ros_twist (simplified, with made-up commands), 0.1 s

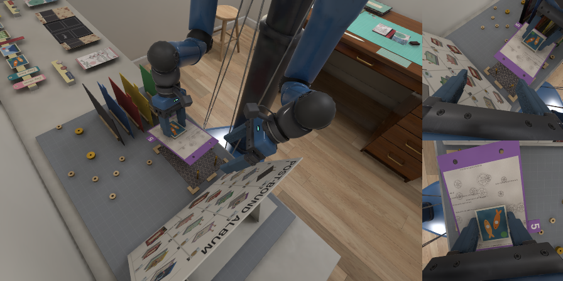R 425 32 128, 12 27 -96, 98 13 15, 55. L 400 238 209, 51 -43 -75, -76 -63 -16, 94. Base. Camera 651 390 670, -43 -37 -82, -74 67 8

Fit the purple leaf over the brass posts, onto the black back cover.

right_twist: {linear: {x: -0.019, y: 0.011, z: -0.051}, angular: {x: -0.17, y: 0.39, z: -0.31}}
right_gripper: {position: 0.049}
left_twist: {linear: {x: -0.008, y: 0.039, z: -0.027}, angular: {x: 0.39, y: -0.19, z: -0.03}}
left_gripper: {position: 0.094}
cmd_vel: {linear: {x: 0.000, y: 0.000}, angular: {z: 0.00}}
